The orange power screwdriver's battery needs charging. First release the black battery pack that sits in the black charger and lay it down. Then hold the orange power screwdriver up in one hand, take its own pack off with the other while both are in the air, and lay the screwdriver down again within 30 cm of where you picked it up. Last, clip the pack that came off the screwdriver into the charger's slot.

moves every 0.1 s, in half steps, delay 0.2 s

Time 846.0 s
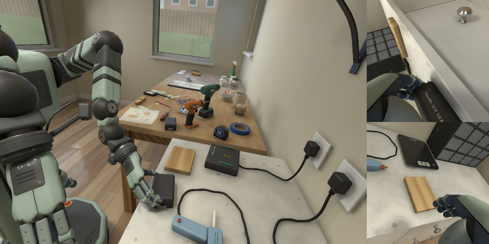C526 R464567294517596521547511412081t513477597i518601597m504602598r490602595e387488290 L491597337580560509490497600080t512510602i518408602m503408603r490408601e440513404

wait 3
L498474502
L501446504
L514428515498504498500
L525428529500506498500
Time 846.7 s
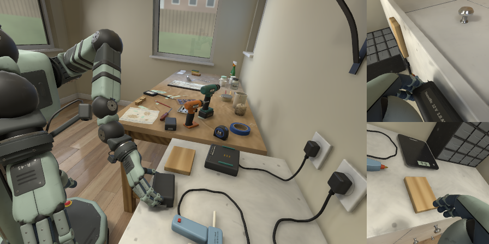C526 R464568294516596521547511412081t513477597i518601597m504602598r490602595e387488290 L491594337580560510491497599080t514510603i518408602m503408603r489409601e440512404

L548446551500510498500
L568470565500514498500t497481502i499516504e523496575
L578482573500514498500e530510577
L576486573500514498500
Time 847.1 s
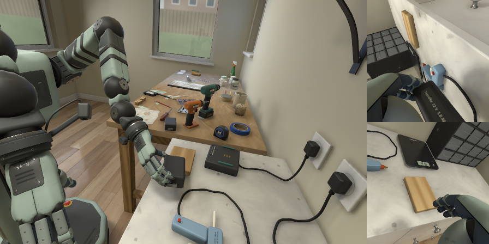C526 R464567294517596521547511412081t513477597i518601597m504602598r490602595e387488290 L499582345581559505497497600080t515509603i518407601m503408603r489408601e438503413

L573488572500516498500t495482502i499518505r501504501
L571490572500516498500
L573490572500516498500
R498498502 L575494571500516498500
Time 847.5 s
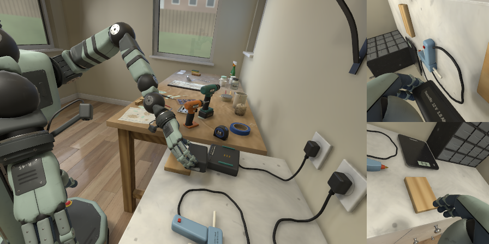C526 R464568295516596521547511412081t513477597i518601597m504602598r490602595e387488290 L516580359581558495508497600080t515509603i518406601m503407603r489408601e444505429

L575498571500514498500
L571500568500514498500t496482501i500518504m500507501
L563504554500512498500
R496498501 L554510539500508498500
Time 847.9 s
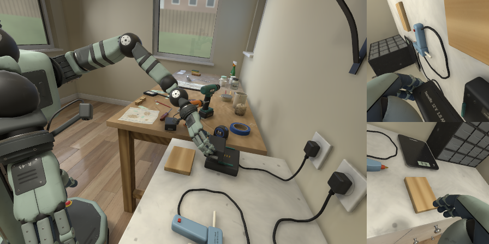C526 R464568295516596521547511412081t513477597i518601597m504602598r490602595e387488290 L533579374581557486519497598080t514509603i518407601m503407603r490408601e448513438

L539518518
L525522503t495484502m500508502r501505502
L511514495
hold
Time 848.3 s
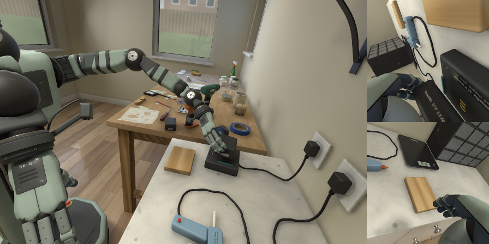C526 R464567295517596520547511412081t513477597i518601597m504602598r490602595e387488290 L544583381580557481525497597080t514508603i518407601m504407602r490407600e452527439

Lm499508501r500507502
Lt498483502m499507501
hold
L497500503497500497500
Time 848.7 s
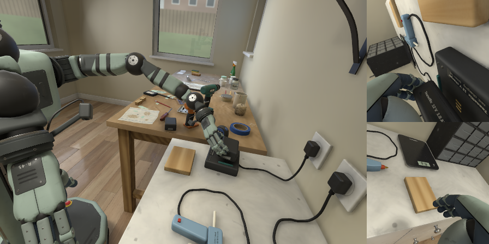C526 R464567295517596521547511412081t513477597i518601597m504602598r490602595e387488290 L545584380580557482524497597080t512510603i519408602m504408603r490408601e453531438

L497502503496500493500
L495506503498500492500
L495504503498498492500
L497506503t499484502i498517505r502505501
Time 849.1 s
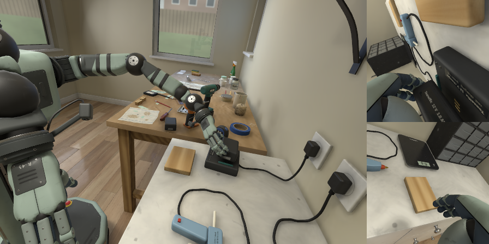C526 R464568295516596521547511412081t513477597i518601597m504602598r490602595e387488290 L545585380582554481524498597080t512510603i519408602m504408603r489409601e453531438

L496508501500500498500
L496508501
L496508501
L496508501500500502500i498519504m498507501r501503501
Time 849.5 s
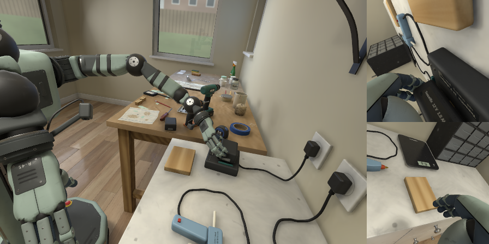C526 R464567295516596521547511412081t513477597i518601597m504602598r490602595e387488290 L545587381583552481524498597080t514510603i519407602m504408603r490410602e453532439

L494510501
L497514503501500504500
L497516503r503505502
L497520503503500503500
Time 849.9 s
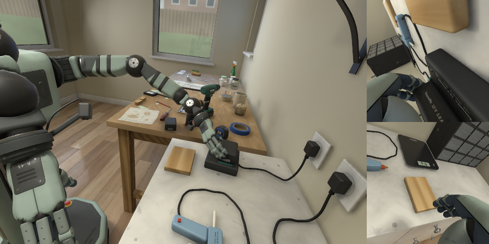C526 R464567295517596521547511412081t513477597i518601597m504602598r490602595e387488290 L545588381583552481523498597080t511510603i517408602m503408603r489409601e454533438

L497524503503500505500t502485502m500507501r503507502
L497526503r502509502
L497528505503500505500
L497532505504500507500
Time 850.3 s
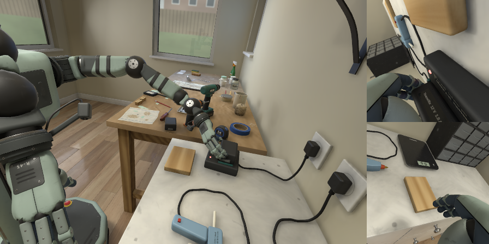C526 R464567295517596521547511412081t513477597i518601597m504602598r490602595e388488290 L545589381583553481523498597080t510510603i516408601m502407603r490408601e454534438

L497536505
L495540505504500507500t504478503i502513504m502506501r500505501
L495544505
L497546505504500509500
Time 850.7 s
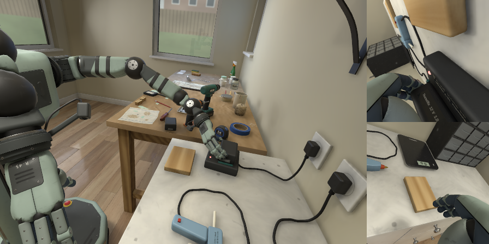C526 R463567295517596521547511412081t513477597i518601597m504602598r490602595e388488290 L545589381582554481524498597080t507510602i514408601m501408603r489408601e454535437

L499542504m502506501r501504501
L502500502500500498500
hold
L502504500
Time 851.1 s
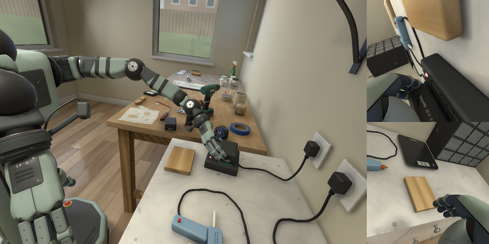C526 R463567295517596521547511412081t513477597i518601597m504602598r490602595e388488290 L544590381581555481523499597080t504509602i515407601m501407603r488406600e454537437

Lt503479502
R496498501
hold
L498498500500500500500
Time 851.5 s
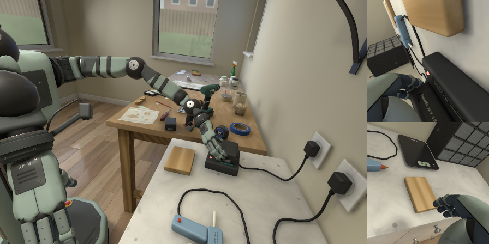C526 R464567295517596521547511412081t513477597i518601597m504602598r490602595e388488290 L545590381582554481524498597080t507508603i517407601m503407603r489406600e454535438

hold
hold
Lt501481502i499515504m500507501r500505502
L496496501
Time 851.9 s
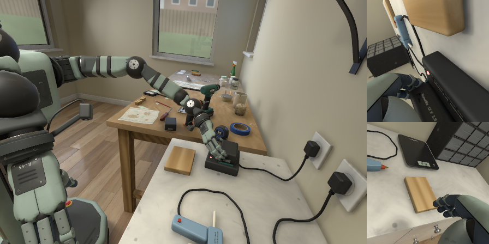C526 R464568295517596521547511412081t513477597i518601597m504602598r490602595e388488290 L545589381582554481524498597080t508508603i517406601m503406603r490406600e454534438

hold
hold
L496498501t499481502r500506502
Lt499486502i499511504m500506501r500505501
